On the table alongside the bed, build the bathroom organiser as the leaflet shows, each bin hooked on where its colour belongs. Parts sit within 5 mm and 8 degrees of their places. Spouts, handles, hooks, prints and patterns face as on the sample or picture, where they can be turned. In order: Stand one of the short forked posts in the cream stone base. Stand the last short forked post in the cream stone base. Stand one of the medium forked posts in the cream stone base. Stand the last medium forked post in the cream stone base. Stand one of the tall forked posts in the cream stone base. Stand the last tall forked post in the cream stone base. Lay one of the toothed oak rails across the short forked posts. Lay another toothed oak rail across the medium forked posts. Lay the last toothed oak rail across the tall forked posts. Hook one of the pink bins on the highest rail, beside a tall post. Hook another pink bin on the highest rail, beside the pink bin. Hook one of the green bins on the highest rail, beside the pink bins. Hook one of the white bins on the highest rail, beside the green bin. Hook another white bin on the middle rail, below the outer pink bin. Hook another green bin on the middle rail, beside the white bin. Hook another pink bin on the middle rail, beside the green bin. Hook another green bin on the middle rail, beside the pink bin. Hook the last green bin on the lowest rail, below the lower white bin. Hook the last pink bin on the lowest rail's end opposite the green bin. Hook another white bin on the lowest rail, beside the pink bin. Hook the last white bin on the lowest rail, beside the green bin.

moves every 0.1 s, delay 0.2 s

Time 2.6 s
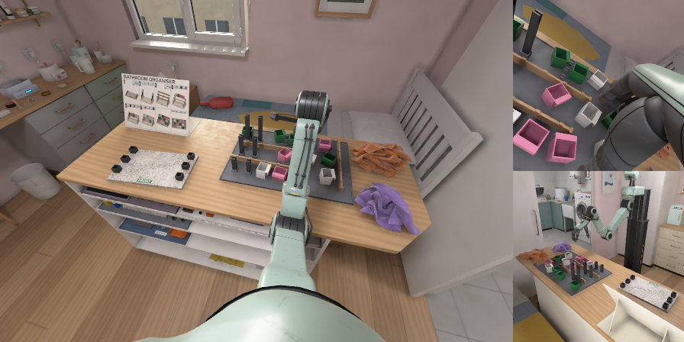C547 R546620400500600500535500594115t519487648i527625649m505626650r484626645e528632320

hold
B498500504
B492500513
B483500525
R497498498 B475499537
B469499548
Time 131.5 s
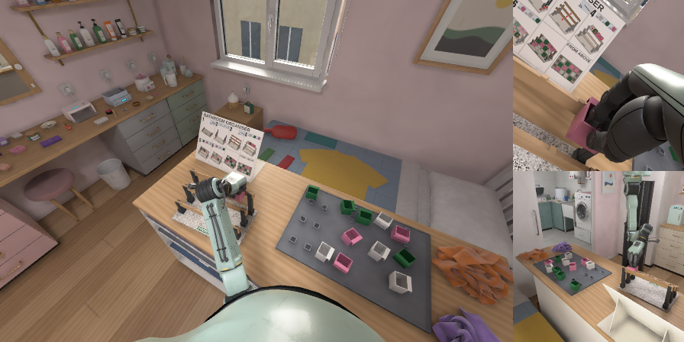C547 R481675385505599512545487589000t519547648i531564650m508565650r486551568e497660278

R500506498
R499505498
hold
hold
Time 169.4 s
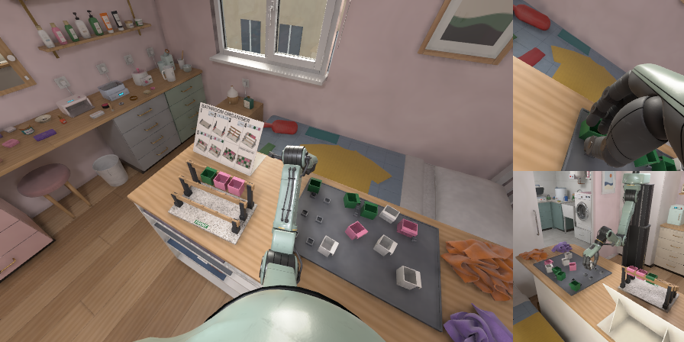C547 R555665404504600505563493577014t519540649i531573650m508573650r487548580e521650300

R534506484500518499500
R533507483500518499500
R533507482499518499500
R532506482499518500500
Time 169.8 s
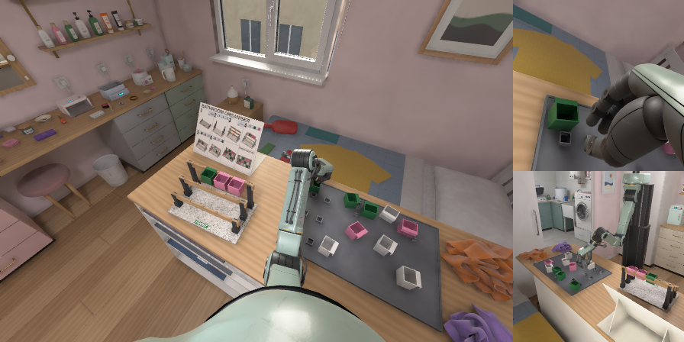C547 R571668397506600504582493556014t519540649i531573650m508573650r487548580e524650299

R532506481500519500500
R531506480500519499500
R530506479499518499500
R530506479500518499500
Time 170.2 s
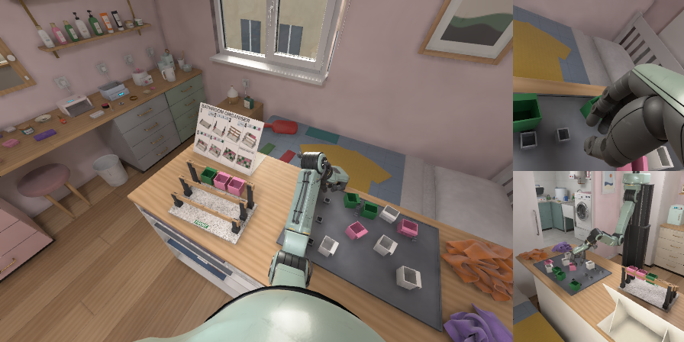C547 R585671389507600502595493531014t519540649i531573650m508573650r487548580e528650299

R529507478500518499500
R529506478500518500500
R528506477499518500500
R528506476499519499500
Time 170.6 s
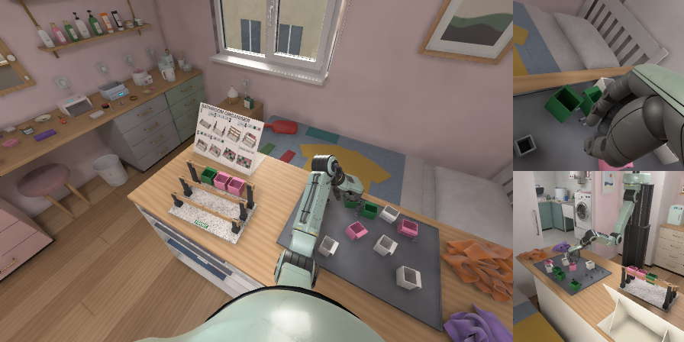C547 R599674379508600501600492503014t519540649i531573650m508573650r487548580e532648299

R527507475499519499500
R526506475500518500500
R525506474500518500500
R524507473500518499500
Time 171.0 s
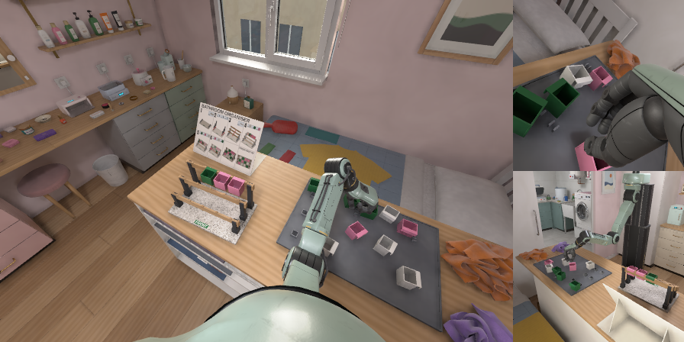C547 R611677368508600498596492475014t519540649i531573650m508573650r487548580e538646300

R524507473499518499500
R524506473499519500500
R522506473500518500500
R520508473500517500500
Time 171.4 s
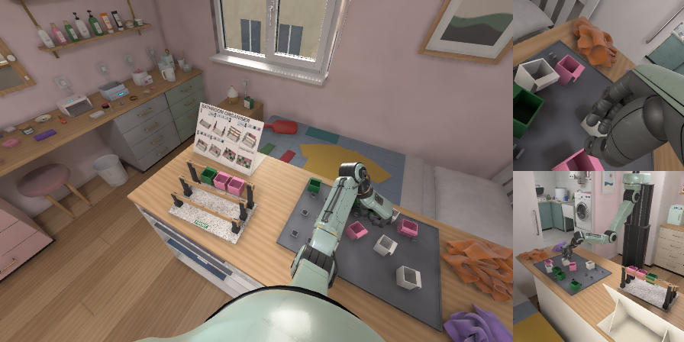C547 R622680356507600496586492449014t519540649i531573650m508573650r487548580e544644300

R516507478499514500500
R510506485499509500500
R505504493500504499500
hold
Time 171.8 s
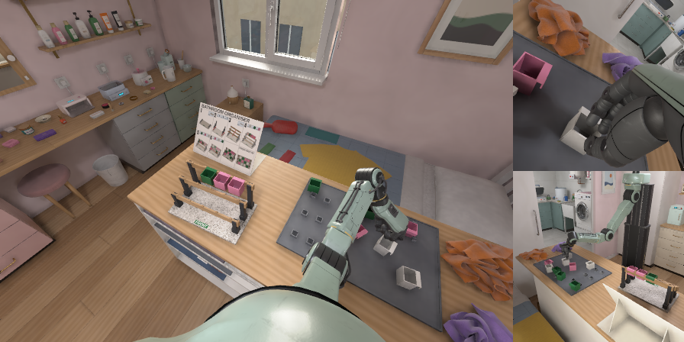C547 R631683345506600494570492429014t519540649i531573650m508573650r487548580e551640300

hold
hold
R500509500
R499519500500501501500
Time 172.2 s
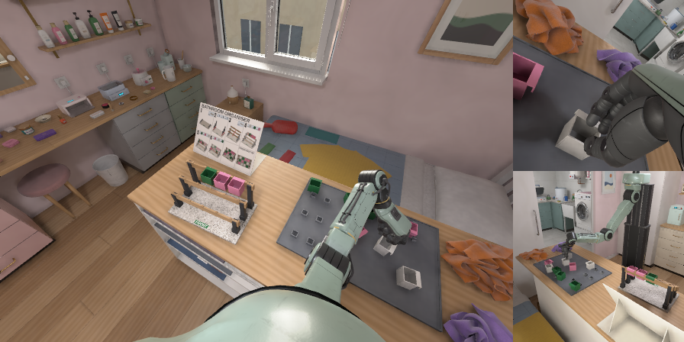C547 R632684343506600494567491427014t519540649i531573650m508573650r487548580e552640299

R499521500
R500518500t500502500i500498500m500498500
R500514499t500505500i500495500m500495500
R500510500t500505500i500495500
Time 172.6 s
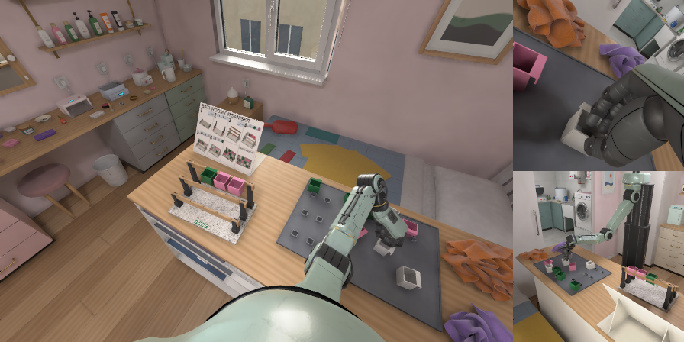C547 R632691343505600494567492426014t519540649i531573650m508573650r487548580e552640299

R500505500t500505500i500494500m500495500
R500502500t500505500i500494500m500495500
Rt500505500i500494500m500495500
Rt500502499i499498499m500499499
